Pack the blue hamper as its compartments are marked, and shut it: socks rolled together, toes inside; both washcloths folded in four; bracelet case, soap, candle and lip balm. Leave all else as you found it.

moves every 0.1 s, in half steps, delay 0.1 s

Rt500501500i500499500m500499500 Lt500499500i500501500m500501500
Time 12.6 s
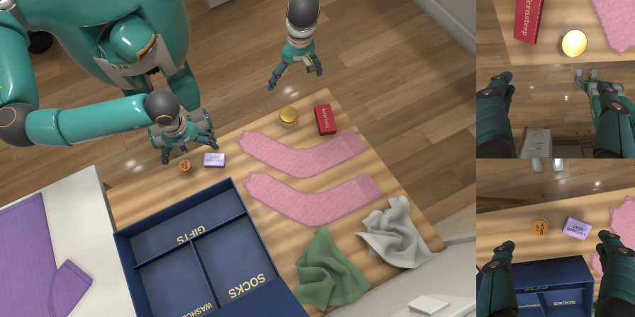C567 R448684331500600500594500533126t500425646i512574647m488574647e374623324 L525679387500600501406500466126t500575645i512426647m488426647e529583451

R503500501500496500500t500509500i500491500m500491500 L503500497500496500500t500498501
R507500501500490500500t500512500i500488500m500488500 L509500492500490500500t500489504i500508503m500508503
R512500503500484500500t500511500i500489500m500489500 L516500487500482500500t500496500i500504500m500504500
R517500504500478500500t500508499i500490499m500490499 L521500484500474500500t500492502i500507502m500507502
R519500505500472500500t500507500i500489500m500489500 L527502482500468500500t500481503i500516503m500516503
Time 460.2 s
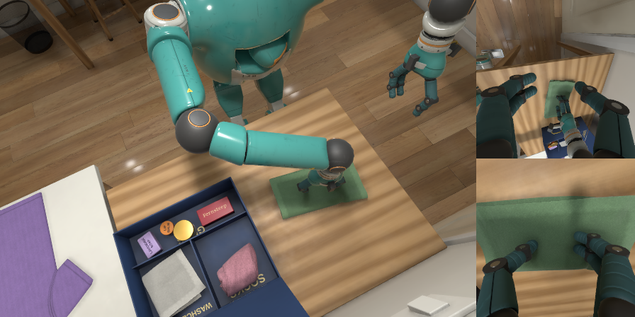C567 R539707310500600501597500523056t500463645i512536646m488536646e467631319 L589661350500596472532474409060t500539646i512462646m488463646e627605431

hold
hold
Ri500500501
hold
Rm500501501
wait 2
Rt500505500i500495500m500495500
hold
R500502500i500495500m500495500
Rt500505500i500495500m500495500
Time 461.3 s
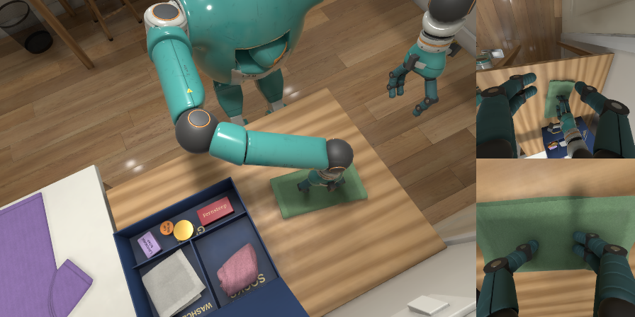C567 R539707310500600500597500523051t500465645i512534647m488534647e467631319 L589661350500596472532474409060t500539646i512462646m488463646e627605431

R498504501t500505500i500495500m500495500
Rt500505500i500494500m500495500
Rt500505500i500494500m500495500
Rt500505500i500494500m500495500
Rt500505500i500494500m500495500
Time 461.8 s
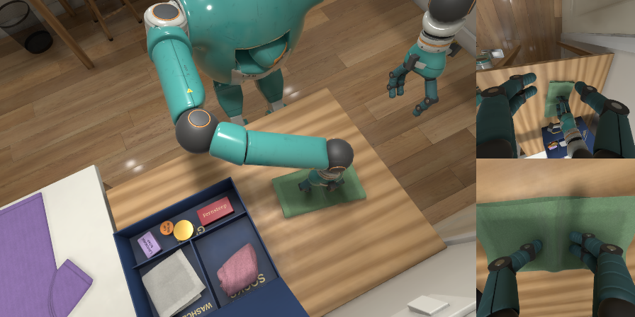C567 R539707310500600500597500523040t500471645i512528647m488528647e467631319 L589661350500596472532474409060t500539646i512462646m488463646e627605431

Rt500505500i500494500m500495500
Rt500505500i500494500m500495500
Rt500505500i500494500m500495500
Rt500505500i500494500m500495500
Rt500505500i500493500m500494500
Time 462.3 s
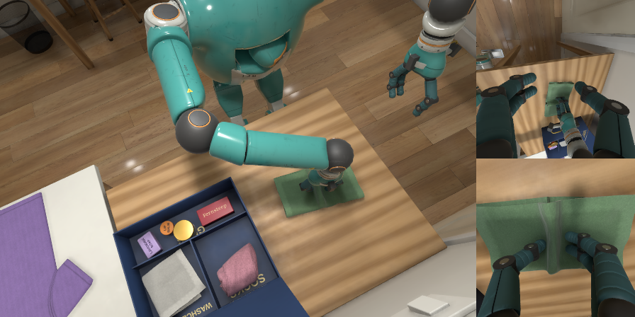C567 R539707310500600500597500523028t500477646i512522647m488523647e467631319 L589661350500596472532474409060t500539646i512462646m488463646e627605431

Rt500506500i500493500m500494500
Rt500506500i500493499m500494500
R497504499t500506500i500492499m500494500
Rt500507499i500492499m500494499
Rt500507499i500493499m500493499
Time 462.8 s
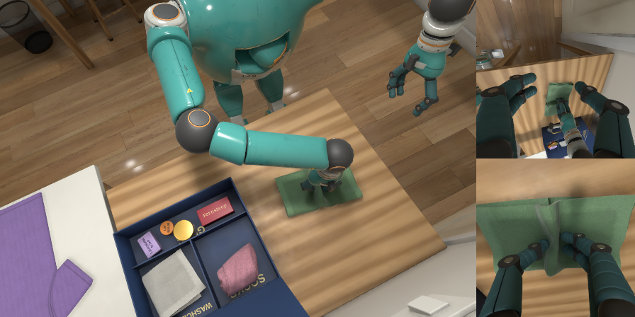C567 R539707310500600500597500523017t500482646i512515647m488517647e467631319 L589661350500596472532474409060t500539646i512462646m488463646e627605431

R500502500t500502499i500493499m500493499
Ri500493499
R501504502m500494500
Ri500494499m500494499
Ri500493499
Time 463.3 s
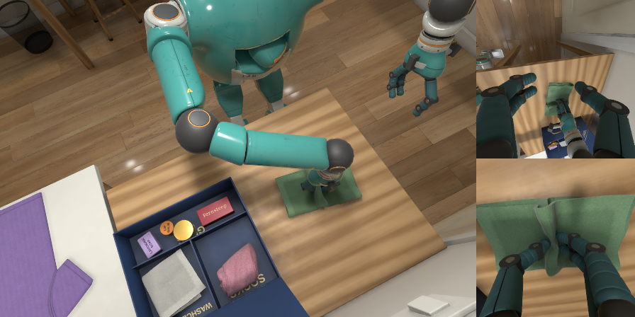C567 R539707310500600500597500523009t500483646i512509647m488510647e467631319 L589661350500596472532474409060t500539646i512462646m488463646e627605431

Rm500493499
Ri500493499
hold
Ri500497499m500493499
Rt500508497i500494497m500494497
Rt500513495i500490495m500491495
Rt500517493i500487494m500488494
hold
Ri500489495m500489495
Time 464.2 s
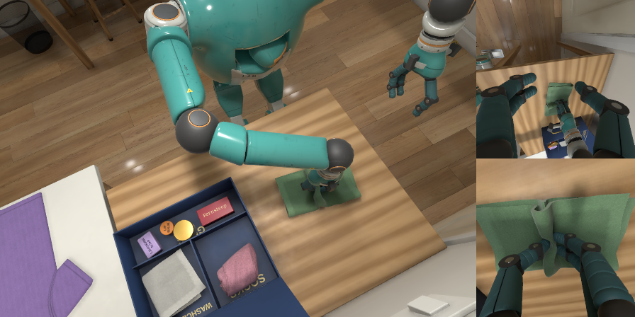C567 R539707310500600500597500523004t500484646i512503647m488505647e467631319 L589661350500596472532474409060t500539646i512462646m488463646e627605431

hold
hold
hold
hold
hold
hold
R500504500
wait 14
R500502500
R500498500
R500492500
R500486500
R500484500
R500484500
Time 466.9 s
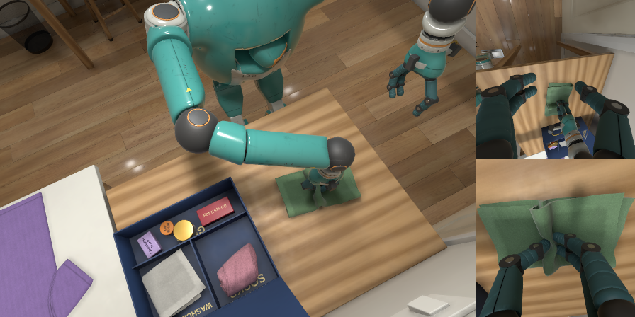C567 R539704310500600500597500523003t500484646i512503647m488505647e467630319 L589661350500596472532474409060t500539646i512462646m488463646e627605431

R500484500
R500484500
R500488500
R500490500
hold
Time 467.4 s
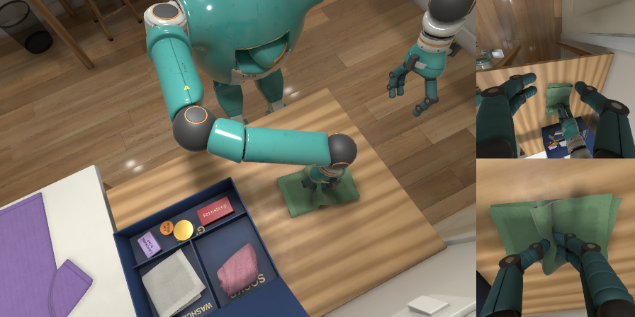C567 R539701310500600500597500523003t500484646i512503647m488505647e466628319 L589661350500596472532474409060t500539646i512462646m488463646e627605431

hold
hold
R500492500
R500482500
R500472500
R500466500
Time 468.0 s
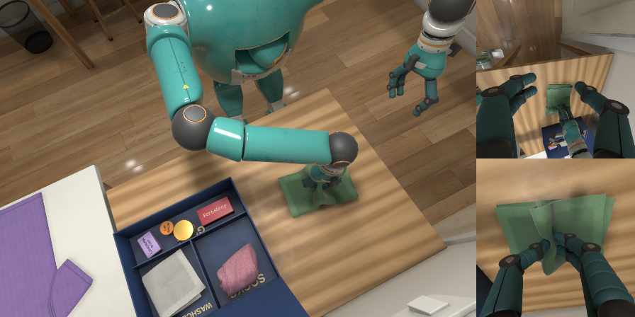C567 R539698310500600500597500523003t500484646i512503647m488505647e466626319 L589661350500596472532474409060t500539646i512462646m488463646e627605431

R500462500
R500460500
R500460500e502476504
R500462500e500474504
R499462498
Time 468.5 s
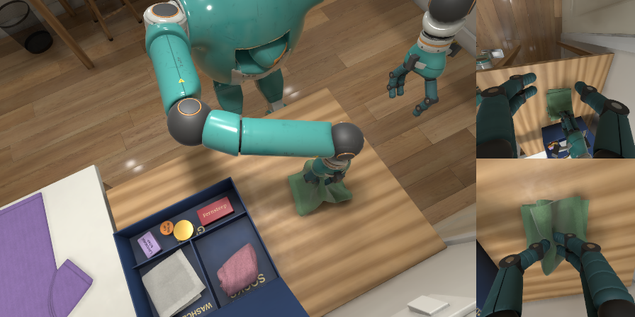C567 R539688310500600501597500523003t500484646i512503647m488505647e466621320 L589661350500596472532474409060t500539646i512462646m488463646e627605431

R500462500
R500460500
R500462500
R500462500
R500460500
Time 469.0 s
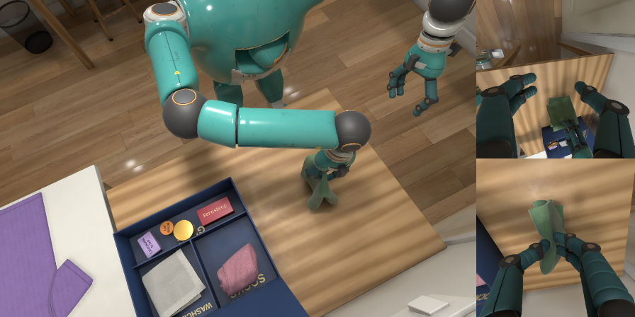C567 R539677310500600500597500523003t500484646i512503647m488505647e465616321 L589661350500596472532474409060t500539646i512462646m488463646e627605431

R500460500
R500462500
R500462500e503478507
R500462500e506476508
R500470500
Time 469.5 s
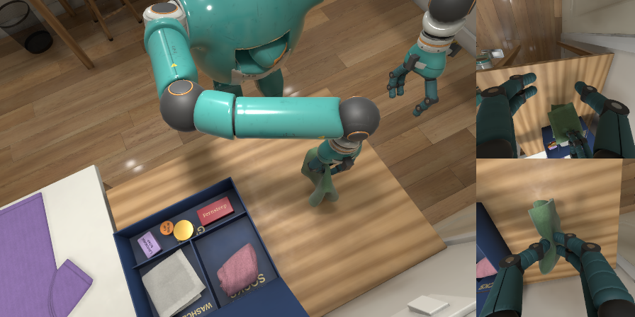C567 R538666310500600501597500523003t500484646i512503647m488505647e465611322 L589661350500596472532474409060t500539646i512462646m488463646e627605431

R500480500
hold
hold
R500500500
hold
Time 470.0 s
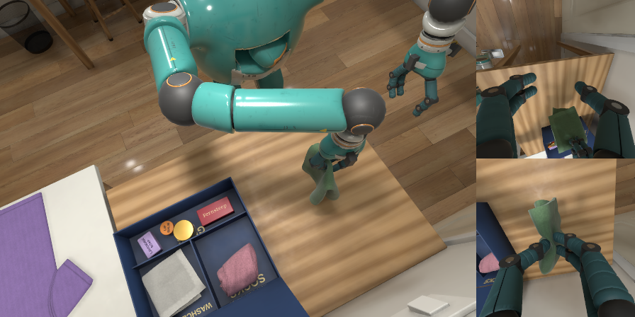C567 R538662310500600501597500523003t500484646i512503647m488505647e466608323 L589661350500596472532474409060t500539646i512462646m488463646e627605431

hold
hold
hold
hold
hold
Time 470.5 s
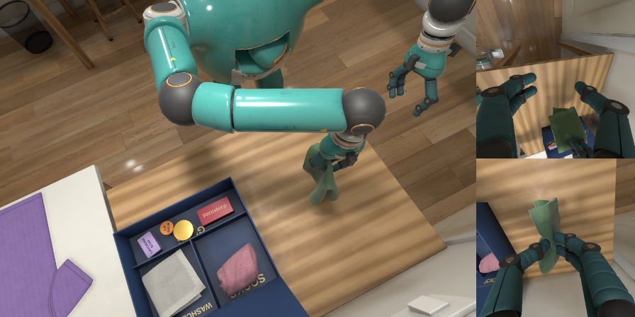C567 R538661310500600501597500523003t500484646i512503647m488505647e466608323 L589661350500596472532474409060t500539646i512462646m488463646e627605431

hold
hold
hold
hold
hold
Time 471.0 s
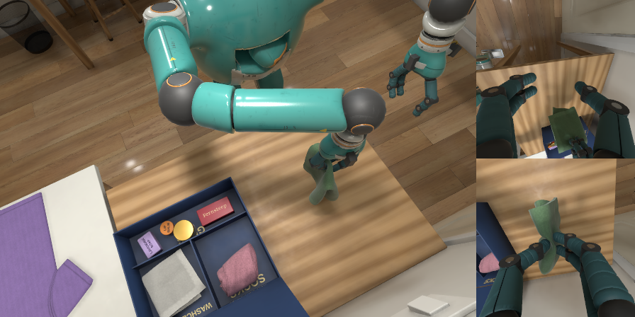C567 R538661310500600501597500523003t500484646i512503647m488505647e466608323 L589661350500596472532474409060t500539646i512462646m488463646e627605431

hold
hold
hold
hold
hold
R500500500500504500500
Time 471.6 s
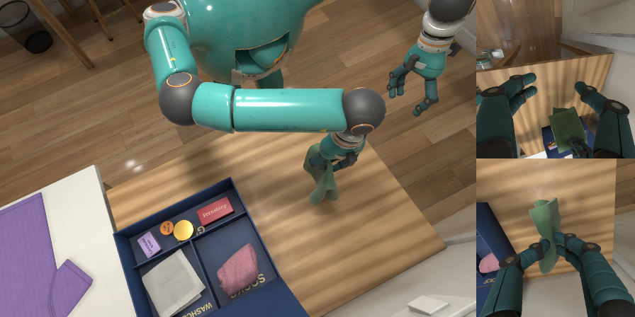C567 R538661310500600501597500523003t500484646i512503647m488505647e466608323 L589661350500596472532474409060t500539646i512462646m488463646e627605431

R497498499500506500500
R497498499498506501500
R497498497497508499500
R497498497499510498500
R495498498502510499500
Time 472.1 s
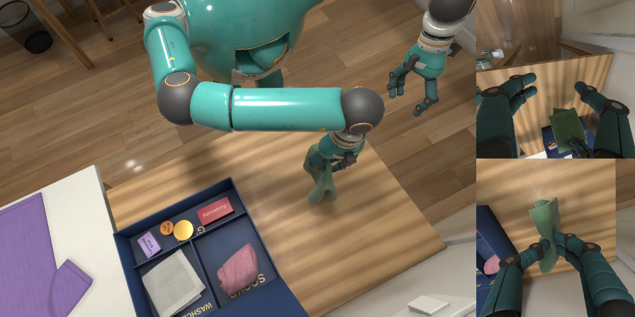C567 R538661309500600499599500517003t500484646i512503647m488505647e465608323 L589661350500596472532474409060t500539646i512462646m488463646e627605431

R493498499500512500500
R492496497499516498500
R491496495499520498500
R491496493500522500500
R491496493500524500500
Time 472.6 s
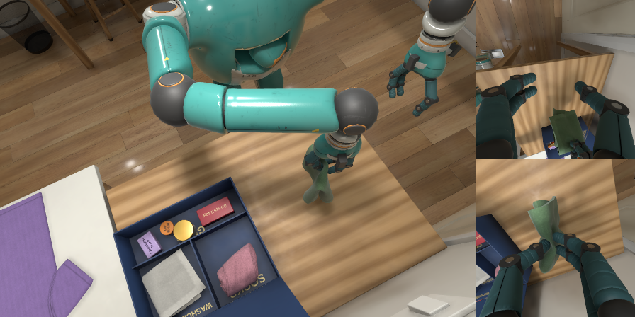C567 R536660308501600499600499502003t500484646i512503647m488505647e462607323 L589661350500596472532474409060t500539646i512462646m488463646e627605431

R489494494499528498500
R487494495499530498500e483488501
R486494493499530498500e484484503
R487494490497532499500
R486492493499534498500
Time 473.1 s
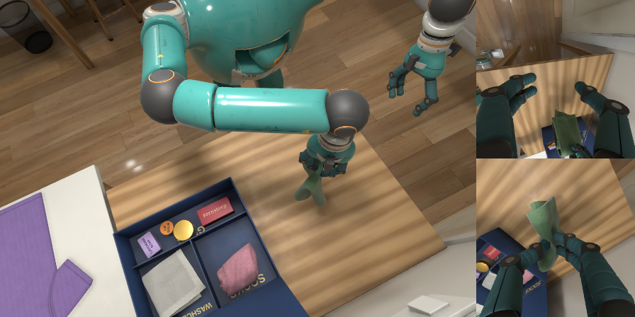C567 R533659307502600498597497475003t500484646i512503647m488505647e459605323 L589661350500596472532474409060t500539646i512462646m488463646e627605431

R486492493499536498500
R485492491498536496500
R485494491498534496500
R485494491499534498500
R486494493499534498500
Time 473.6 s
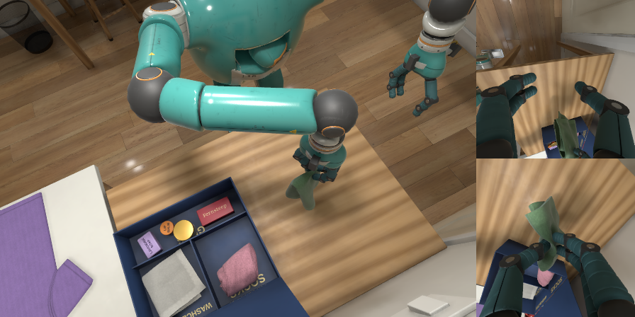C567 R529657304504600496583495444002t500484646i512503647m488505647e454603323 L589661350500596472532474409060t500539646i512462646m488463646e627605431

R486492493499532498500
R486494493499530498500
R489496494499526498500e489486505
R491496493497524499500
R491494495498524501500
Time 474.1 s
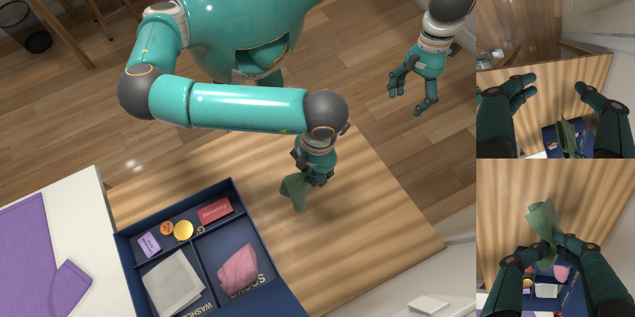C567 R525655302504600494564493423002t500484646i512503647m488505647e450601323 L589661350500596472532474409060t500539646i512462646m488463646e627605431

R491496495500522500500
R492496497499518498500
R494496496499514498500
R495496498500512500500
R497498497500510500500
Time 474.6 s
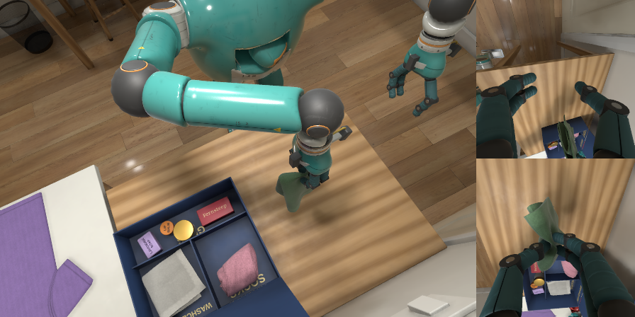C567 R523654301504600492549492413002t500485646i512503647m488505647e449599324 L589661350500596472532474409060t500539646i512462646m488463646e627605431

R497500497499508498500
R497500497500506500500
R497498499500506500500
hold
R500500500500502500500
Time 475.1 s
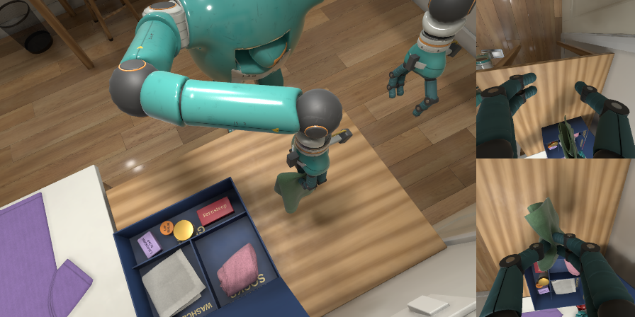C567 R522654301504600492543491410002t500485646i512503647m488505647e448599324 L589661350500596472532474409060t500539646i512462646m488463646e627605431

hold
hold
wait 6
L493504494498498505500t500491500i500508500m500508500
R500502500500502500500 L488508488496496511500t500488500i500512500m500512500
R500502500500504500500 L481512482494496516500t500488500i500512500m500512500
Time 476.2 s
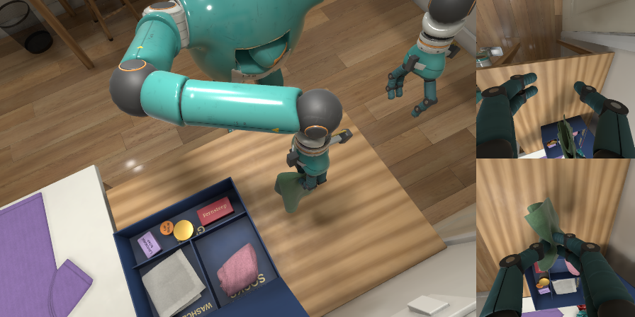C567 R522654301503600492543491410002t500485646i512503647m488505647e448599324 L588662349498596471534474410053t500535646i512465647m488466646e627605431

R500504500500504500500 L475514478493496518500t500496500i500503500m500503500
R500506500500506500500 L474516474492496521500t500495499i500503500m500503500e500500496
R499508498500506500500 L472516475491496524500t500496500i500503500m500503500
R501508497500508500500 L472516475491496524500i500505500m500505500
R502510499500510500500 L474518474492496521500t500499500i500501500m500501500
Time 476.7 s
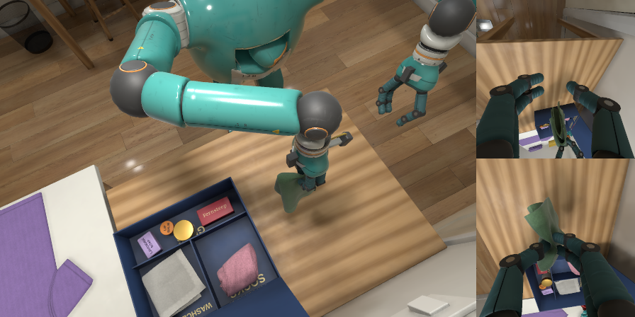C567 R522656300503600492538491408002t500485646i512503647m488505647e448599324 L581666343481591464543475413033t500525645i512475647m488475646e627606430

R502512499500512500500 L474518474492496521500t500495498i500504499m500504499
R502514499500512500500 L472516475491496524500t500499500i500502500m500502500
R502516499500514500500 L472516475491496524500t500496499i500503499
R504516498500516500500 L474516476490496522500t500494498i500505499m500505499
R503518497500516500500 L474518476490496522500t500501500i500500501m500500501
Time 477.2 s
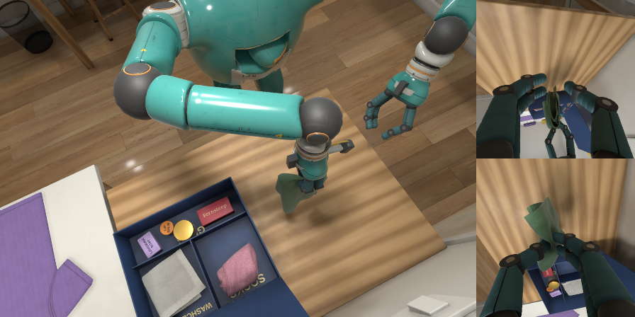C567 R523660300502600492526491404002t500485646i512503647m488505647e449600323 L573670335464582456551478417026t500521645i512478646m488478646e628608427

R503518497500516500500 L472518475492496523500t500503501i500499501
R501520497500518500500 L472518475492496523500m500498501
R501520497500518500500 L472518475490496522500
R502518499500516500500e505498502 L472518475490494522500
R504516498499516498500 L472516475492494521500e499512477
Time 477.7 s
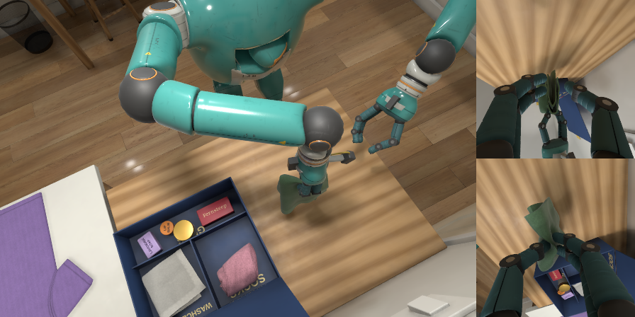C567 R523665299500600492511492401002t500485646i512502647m488505647e451602322 L565675328450569448559483421027t500523645i512478647m488478647e628612422

R504516498499514498500 L472516475492496523500e500520474
R501516497500514500500 L472518475491496524500e503532477
R501514497500512500500 L472520475490496522500e502536475
R502512499500510500500 L472518475490496522500
R500508500500508500500 L472516475491496524500
